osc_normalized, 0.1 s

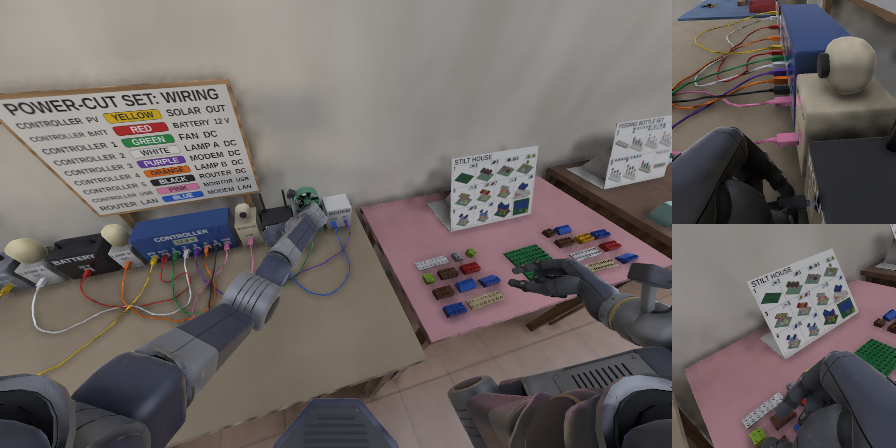R 357 -382 259, 45 56 -70, 78 -63 0, 9, tips 15 29 125, 15 64 125, 7 43 74, -10 41 66, -21 39 60. L 655 229 43, 50 27 -82, 47 -88 0, 0, tips 11 -37 123, 16 -58 125, 7 -45 63, -11 -43 56, -22 -41 51. Base. Head 0 46. Camera 110 -1 671, 70 0 -72, 0 -100 0

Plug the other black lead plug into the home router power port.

[0.000, 0.000, 0.000, 0.000, 0.000, 0.000, 0.80, 0.000, 0.000, 0.000, 0.000, 0.000, 0.000, 0.000, 0.000, 0.000, 0.000, 0.000, 0.000, 0.000, 0.000, 0.000, 0.007, -0.006, -0.002, 0.001, -0.001, 0.020, 0.99, 0.011, 0.001, 0.007, 0.000, 0.000, 0.000, 0.000, 0.000, 0.000, 0.000, 0.000, 0.000, 0.000, 0.000, 0.000, 0.000, 0.000, 0.000, 0.000, 0.000]
